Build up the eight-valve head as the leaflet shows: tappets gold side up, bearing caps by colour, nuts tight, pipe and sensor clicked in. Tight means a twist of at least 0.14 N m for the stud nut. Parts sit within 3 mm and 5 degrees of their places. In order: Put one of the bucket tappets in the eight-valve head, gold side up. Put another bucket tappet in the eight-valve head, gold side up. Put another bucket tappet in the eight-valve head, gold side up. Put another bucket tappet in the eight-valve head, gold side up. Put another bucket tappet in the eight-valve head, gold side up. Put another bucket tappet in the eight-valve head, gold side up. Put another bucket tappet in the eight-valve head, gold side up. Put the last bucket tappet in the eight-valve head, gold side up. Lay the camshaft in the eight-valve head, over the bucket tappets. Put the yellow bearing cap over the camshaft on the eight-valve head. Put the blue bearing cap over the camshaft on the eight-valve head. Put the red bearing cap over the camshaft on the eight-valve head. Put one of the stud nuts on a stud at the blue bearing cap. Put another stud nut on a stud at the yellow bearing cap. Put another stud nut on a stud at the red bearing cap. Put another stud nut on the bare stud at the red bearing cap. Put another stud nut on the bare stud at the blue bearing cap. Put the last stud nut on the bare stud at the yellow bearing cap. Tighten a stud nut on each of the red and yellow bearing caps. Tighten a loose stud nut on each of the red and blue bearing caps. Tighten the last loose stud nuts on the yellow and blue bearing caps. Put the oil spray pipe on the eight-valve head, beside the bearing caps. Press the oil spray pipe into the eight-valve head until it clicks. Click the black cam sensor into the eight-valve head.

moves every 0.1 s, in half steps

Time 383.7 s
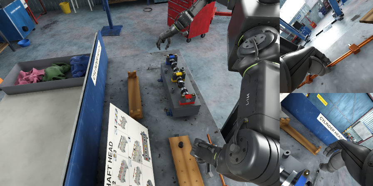C548 R527636467483598499402483492028t512519605i520560605m505560605r492534556l482533550e611578519 L573692305506600501401506492005t512472605i520455606m506453605r492466552l483467547e552583274

L495428504500492500500
L480426508500476500500r500500498l500499498
L463434512498458499500
L448446516498442499500t503488496r500500498l500499498
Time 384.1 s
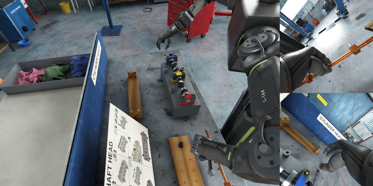C548 R527636467483598499402483492028t512519605i520560605m505560605r492534556l482533550e611578519 L570680306506600501402506481005t512472605i520455606m506453605r492466550l482466545e560576270

L436454520500434500500
L431460521500428500500
L431462521500426500500m499505497r500499499l500499499
L431464521499424502500
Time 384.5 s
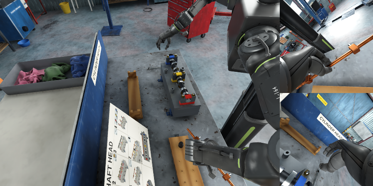C548 R527636467483598499402483492028t512519605i520560605m505560605r492534556l482533550e611578519 L559674309506600502416506446005t513471605i520454606m506453605r492466548l482466543e565571269

L430464523499424502500
L431464521502424501500
L431464521502426501500r499499499
L433464520502426501500
